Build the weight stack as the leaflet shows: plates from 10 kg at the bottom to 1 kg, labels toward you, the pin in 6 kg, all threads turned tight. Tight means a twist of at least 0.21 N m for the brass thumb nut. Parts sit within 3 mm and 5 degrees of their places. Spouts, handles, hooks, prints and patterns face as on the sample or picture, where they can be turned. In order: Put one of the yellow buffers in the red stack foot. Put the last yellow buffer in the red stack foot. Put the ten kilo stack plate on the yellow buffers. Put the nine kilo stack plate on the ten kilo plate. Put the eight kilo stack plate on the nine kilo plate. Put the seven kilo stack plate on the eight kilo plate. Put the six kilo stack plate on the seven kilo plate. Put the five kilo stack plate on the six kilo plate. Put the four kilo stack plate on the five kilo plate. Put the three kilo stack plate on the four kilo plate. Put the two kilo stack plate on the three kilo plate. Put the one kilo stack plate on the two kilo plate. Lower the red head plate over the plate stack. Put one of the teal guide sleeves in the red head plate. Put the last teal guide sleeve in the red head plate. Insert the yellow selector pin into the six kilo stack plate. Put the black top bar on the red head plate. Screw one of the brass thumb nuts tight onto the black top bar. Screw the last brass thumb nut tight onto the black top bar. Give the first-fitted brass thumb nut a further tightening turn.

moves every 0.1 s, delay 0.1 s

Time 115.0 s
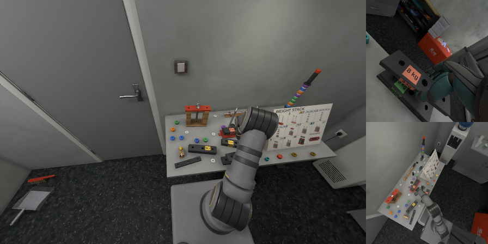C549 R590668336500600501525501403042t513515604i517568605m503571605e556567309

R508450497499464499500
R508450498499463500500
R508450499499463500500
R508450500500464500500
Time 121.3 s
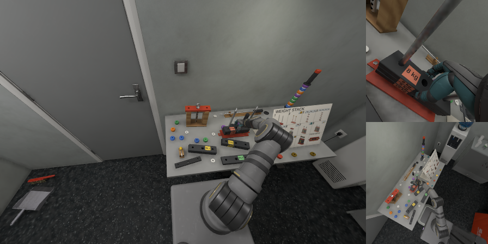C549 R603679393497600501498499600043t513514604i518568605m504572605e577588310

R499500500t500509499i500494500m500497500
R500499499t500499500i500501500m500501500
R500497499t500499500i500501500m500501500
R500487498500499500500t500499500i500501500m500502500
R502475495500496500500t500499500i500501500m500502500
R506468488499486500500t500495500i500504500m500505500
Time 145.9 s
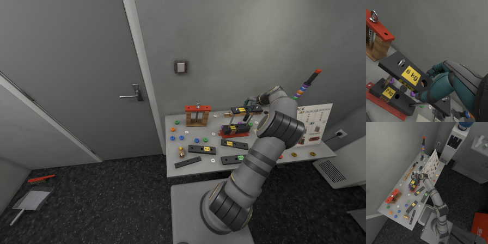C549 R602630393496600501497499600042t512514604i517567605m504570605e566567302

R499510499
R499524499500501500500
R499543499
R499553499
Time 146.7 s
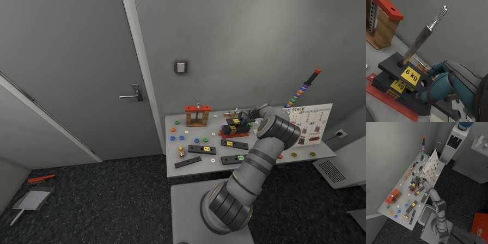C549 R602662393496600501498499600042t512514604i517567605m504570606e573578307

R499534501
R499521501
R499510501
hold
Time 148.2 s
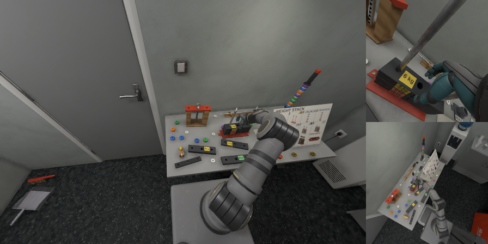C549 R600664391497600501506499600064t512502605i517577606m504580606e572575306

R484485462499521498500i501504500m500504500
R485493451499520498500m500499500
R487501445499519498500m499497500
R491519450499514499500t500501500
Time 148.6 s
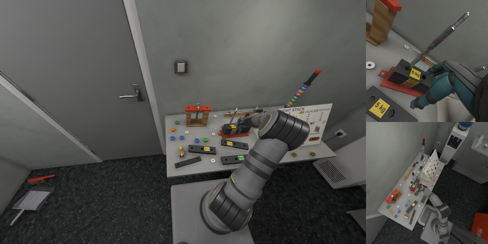C549 R595660378500600501528499596073t513497604i518581606m504583606e565564300

R495536460499508500500t500501500
R501550479499501500500
R504555494499496501500
R504553503500494501500
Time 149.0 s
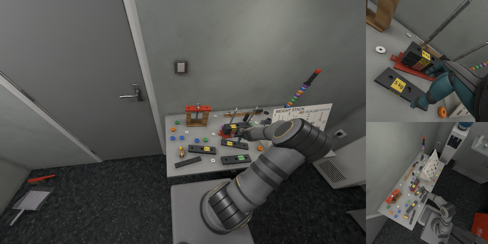C549 R594676365500600500535500594071t513498604i518581606m503581606e576567293

R503545504
R501528502500497500500
R501512501
hold
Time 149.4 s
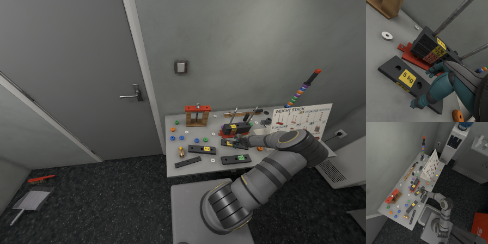C549 R595688366500600500531500595071t513498604i518581606m503581606e584578294

hold
R500500500
R500501500t500503500i500498500m500498500
R500507500t500505500i500496500m500496500
R500512501t500505500
R500514501t500505500i500496500m500496500
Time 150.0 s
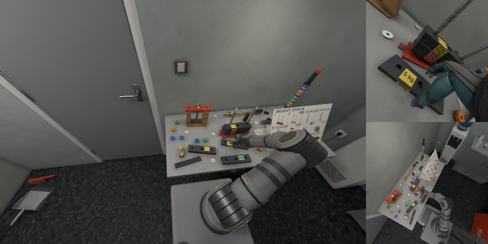C549 R595689366500600500531500595066t513500605i518579606m503579606e584579294

R500511500t500505500i500496500m500496500
R500506500t500505500i500496500m500495500
Rt500505500i500496500m500495500
Rt500504500i500496500m500498500
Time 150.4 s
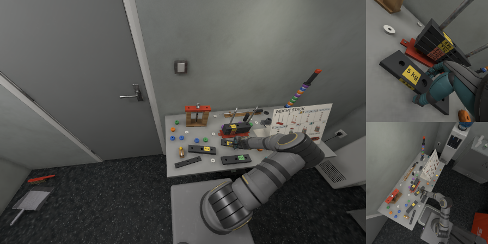C549 R595693366500600500531500595055t513507605i518574606m503574606e586582295

Rt500504500i500496500m500501500
Rt500504500i500496500
Rt500504500i500501500
Rt500504500
Rt500504500i500496500m500498500
Rt501518497i499487499m500493499
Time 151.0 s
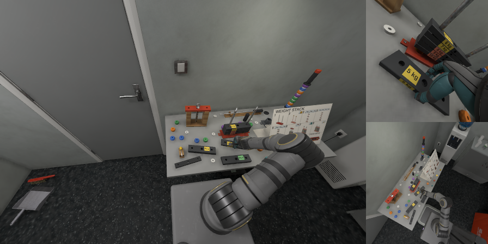C549 R595693366500600500531500595047t513513605i518571606m503574606e586582295

Rt502530492i499478497m501488498
Rt503533489i499477495m501488497
Rt503534488i500476495m500487498
Rm500487498
hold
R499497501
R499495500
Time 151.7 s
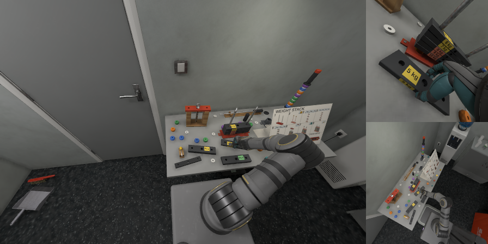C549 R595693366500600500531500595042t513515604i518568605m504571605e586583295

R500490500
R500484500
R500473501
R499464501
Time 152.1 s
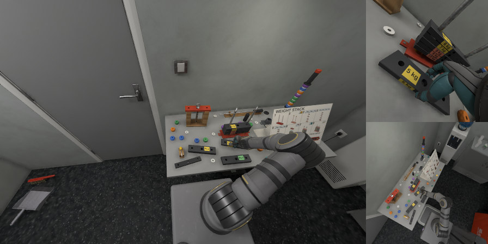C549 R595690366500600500531500595042t513515605i518568606m504572605e584579294

R499448501500501500500
R499439502
R498433503
R499433503
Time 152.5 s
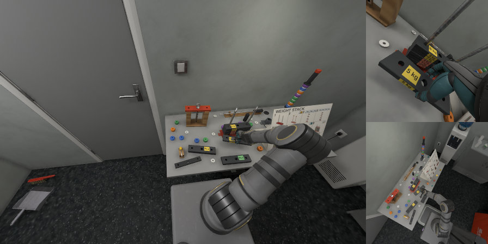C549 R595673366500600500531500595042t513515604i519568606m504572605e572564292

R501433503500499500500
R503433504500497500500
R507433505500495500500t504534488e469481489
R510434506500493500500e478487490
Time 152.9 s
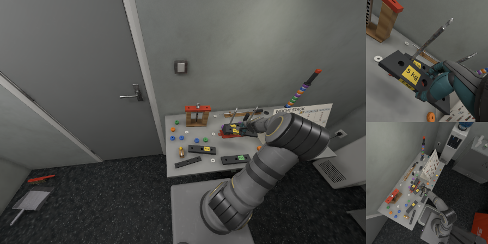C549 R595650368500600500529500596042t513515604i519568606m504572605e558554288

R513435507501491500500e488492491
R515437509501488500500
R516440517501486500500
R515447527501486500500
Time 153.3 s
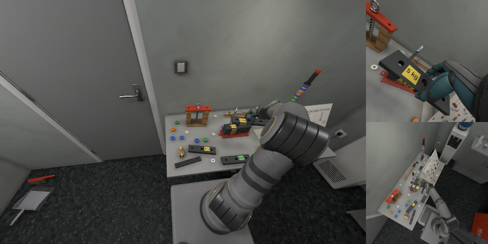C549 R600627371500600500517500599042t513515605i519568606m504571605e555552286

R509461542501487500500
R503476550501489500500
R499493546501492500500
R498504533501496499500
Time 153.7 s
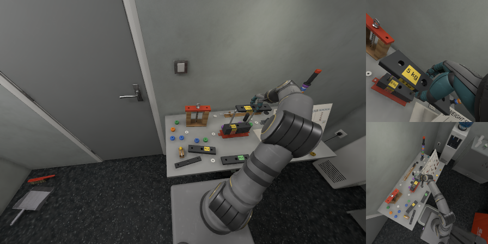C549 R603616383499600500503500600042t513515605i519568606m504572605e560557293

R498509518
R499508509
R500504503501500500500
hold
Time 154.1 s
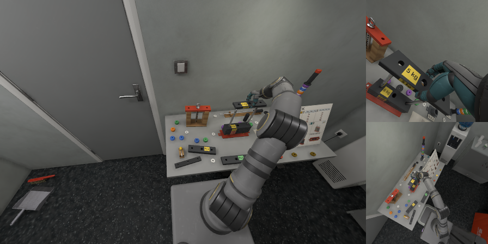C549 R603620392500600500499500600042t513515605i519568606m504572605e564564300

hold
hold
R500502499501499501500
R500508500
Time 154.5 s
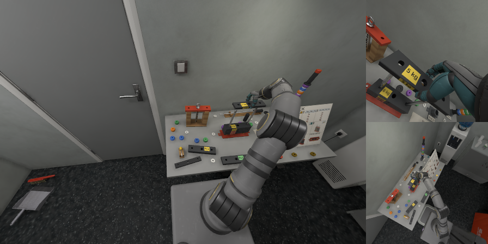C549 R603620392500600501499499600042t513515605i519568606m504571605e564564300

R500514500
R500516500
R500516500
R499515499500500501500
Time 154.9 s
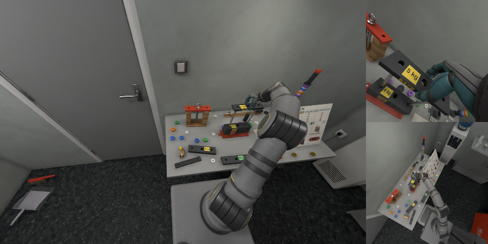C549 R603627393499600502498498600042t513515605i519568606m504571605e565565301

R499509499
R499502499
hold
hold
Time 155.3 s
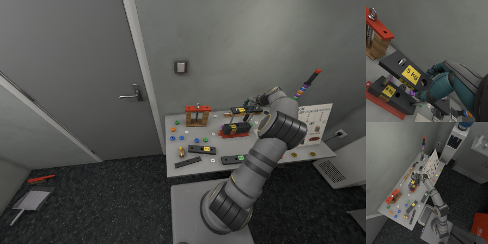C549 R603631392498600501498499600042t513515605i519568606m504572605e566566301

R499508499
R499522498
R499540498
R500550499
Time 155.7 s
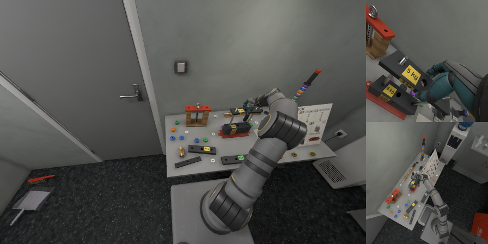C549 R603636392498600502498498600042t513515605i519568606m504572605e568568302

R499556499
R499556499
R499550500
R499543501
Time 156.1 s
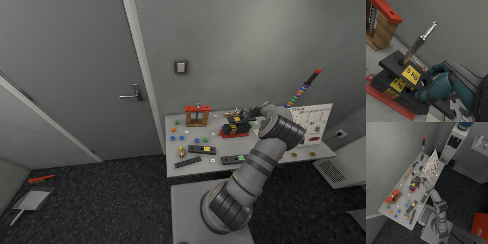C549 R603655392498600502498498600042t513515605i518568606m504572605e572574304

R499530501
R500518501
R500507500
hold
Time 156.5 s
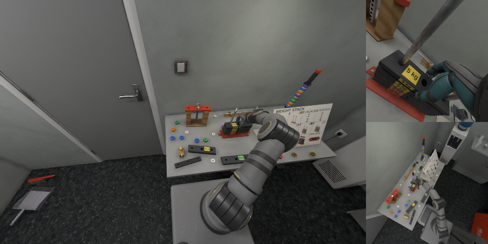C549 R603669393498600502498498600042t513515605i519568606m504571605e576581307

hold
R499501500t503527492i499482496m500490498
Rt501509499i499494500m500497500
R500499500t500499500i500501500m500501500
R500497499t500499500i500501500
R501487498500499500500t500499500i500501500m500502500
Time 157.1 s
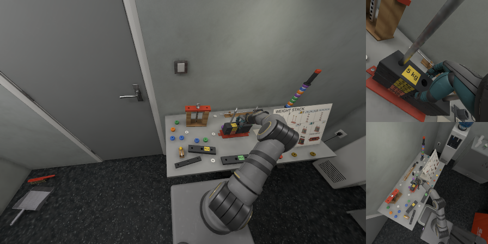C549 R603669393498600502498498600047t513512605i518570606m504573606e576581307

R502475495500497500500t500499500i500502500m500502500
R506466486500487500500t500494500i500504500m500505500
R510465477499476500500t500487500i500510500m500510500
R511469472498467500500t500486500i500511500m500511500
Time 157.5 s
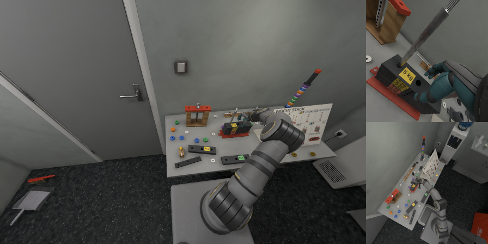C549 R604660390498600501488499599054t513509605i518574606m504577606e576578305

R508474470498464500500i500506500m500506500
R501482470498463501500i499500500m500501500
R494488470498463501500t500499500m500498500
R486497471499462500500m500497500
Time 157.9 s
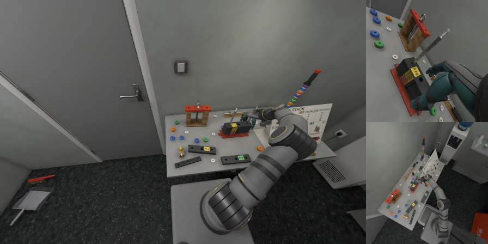C549 R605651378499600498442501582073t513497605i518581606m504584606e581578299

R478504472499462500500
R468513473499462500500
R461521474499463500500
R455527475500463500500
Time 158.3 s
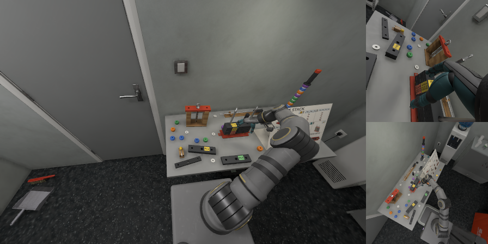C549 R595655368500600497412502547072t513497605i517581606m504582606e581579298

R452530475500463500500
R450530476500463500500
R450530477499463500500
R452528479499463501500
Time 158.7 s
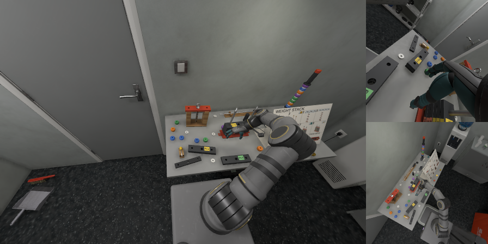C549 R580664360502600498400502508072t513497605i517581606m504582606e580578299

R453525483499464501500
R455521487498464500500
R456518491498464499500
R457514495498463499500
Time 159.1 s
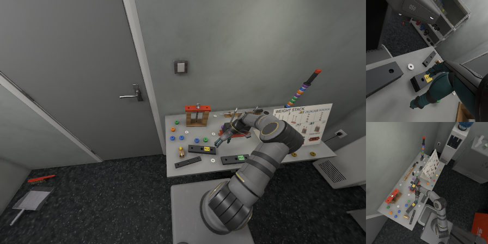C549 R561674354503600497410501457072t513497605i517581606m504582606e575581307

R458511498497463499500
R459509501497464499500
R460508503497464498500
R461506505498464497500
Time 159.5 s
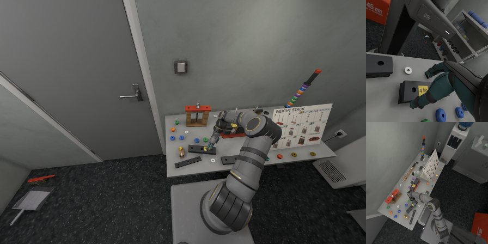C549 R546678354506600496439500421072t513497605i517581606m504582606e566585317

R462506506498465497500
R467512506498470497500
R474519505498476498500
R485516503499485498500
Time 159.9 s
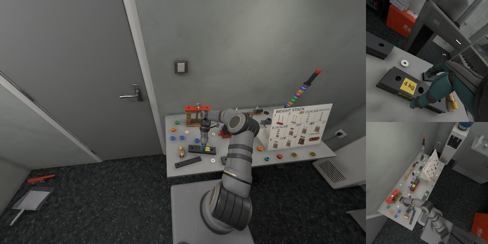C549 R535681356511599496471500404072t513497605i517581606m504582606e556588323

R494509501
R499502500
hold
hold
hold
